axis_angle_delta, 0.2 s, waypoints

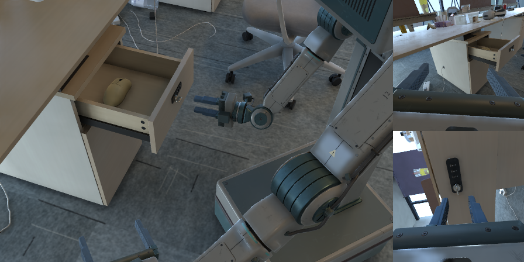R 289 -304 606, 73 -68 -5, 2 9 -100, 36. L 690 110 787, 4 -99 -11, -98 -1 -22, 110. Camera 713 555 1611, -28 -58 -77, -90 44 0

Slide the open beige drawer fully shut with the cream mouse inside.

right position: 0.8 -0.7 -0.1; rotation: -0.91 0.24 -0.33 5.5
left position: 0.0 0.0 0.0; rotation: 0.07 -0.98 -0.21 0.1
